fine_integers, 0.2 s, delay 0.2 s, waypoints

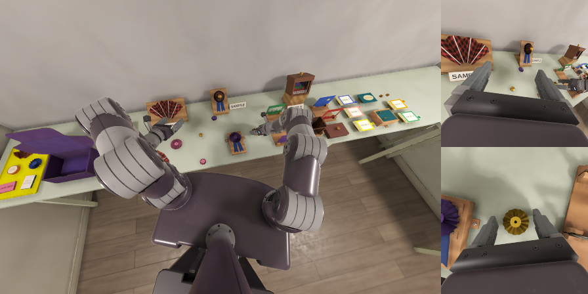R 588 -146 30, 39 36 -85, 68 -73 1, 75. L 415 332 266, 91 -17 -37, -9 -97 23, 94. Camera 4 11 906, 43 7 -90, 16 -99 0
58811,-14616,2978,-26467,-10472,-7575,7462,41494,33167,26607,24153,797,16019,9400

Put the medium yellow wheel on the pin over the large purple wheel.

58758,-14617,2040,-26394,-10510,-7570,7462,41424,33165,26644,24142,787,16048,9400
